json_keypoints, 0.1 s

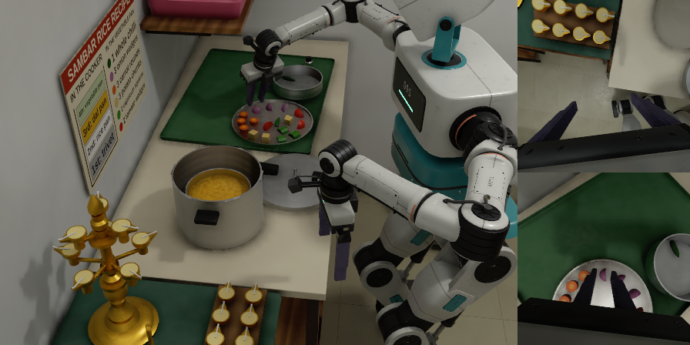R 436 -543 57, 13 -32 -94, -93 -37 0, 33. L 390 275 158, 0 0 -100, 0 -100 0, 128. Base. Camera 684 1257 1190, -11 -78 -62, -99 16 -3
{"right": {"points": [421.0, -504.3, 169.4, 461.1, -532.8, 56.8, 411.8, -552.7, 56.8]}, "left": {"points": [389.6, 275.1, 278.2, 389.7, 201.0, 158.2, 389.6, 349.0, 158.1]}, "base": [0.0, 0.0, 0.000]}

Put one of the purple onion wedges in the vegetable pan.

{"right": {"points": [419.5, -505.1, 160.4, 460.1, -531.4, 47.8, 414.9, -553.4, 47.8]}, "left": {"points": [389.6, 275.2, 278.1, 389.7, 201.1, 158.2, 389.6, 349.1, 158.0]}}
